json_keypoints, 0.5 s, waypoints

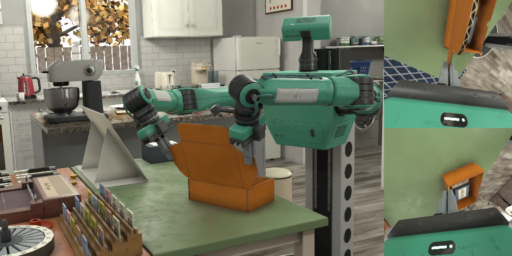R 747 -77 146, -32 37 -87, -95 -6 32, 2. L 733 227 170, -29 -19 -94, -95 -7 31, 2. Base. Camera 1753 1032 457, -70 -70 -15, -70 71 -4
{"right": {"points": [785.2, -121.6, 251.1, 758.0, -76.8, 142.5, 736.9, -78.2, 149.6]}, "left": {"points": [767.8, 250.0, 282.1, 722.1, 226.7, 173.1, 742.9, 228.1, 166.2]}, "base": [0.0, 0.0, 0.000]}

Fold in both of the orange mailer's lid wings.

{"right": {"points": [740.1, -116.1, 264.1, 735.9, -76.4, 150.3, 713.0, -69.5, 156.2]}, "left": {"points": [730.9, 243.6, 289.8, 700.0, 217.5, 176.1, 721.1, 227.4, 170.7]}, "base": [0.1, 0.0, 0.000]}
